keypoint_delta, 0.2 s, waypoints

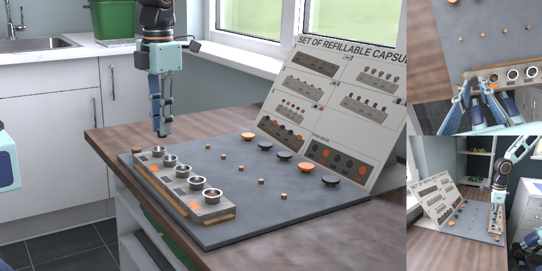R -94 319 964, 0 100 0, 56 0 -83, 23. Camera 424, 0 34 94, 100 0 0

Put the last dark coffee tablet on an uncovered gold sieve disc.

R496509497502501496496501504
